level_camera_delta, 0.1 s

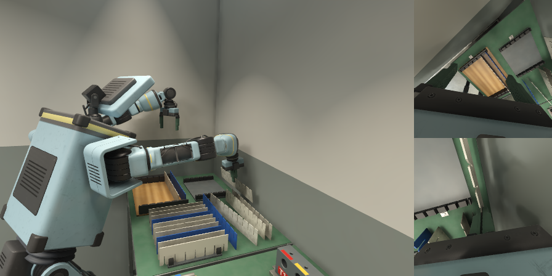R 168 489 1253, 15 99 6, 92 -16 35, 2. L -227 240 1462, -1 100 0, 86 0 -51, 110. Base. Camera 580, 1 20 98, 100 -3 0

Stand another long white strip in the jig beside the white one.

R490455501499501501498 L500500500
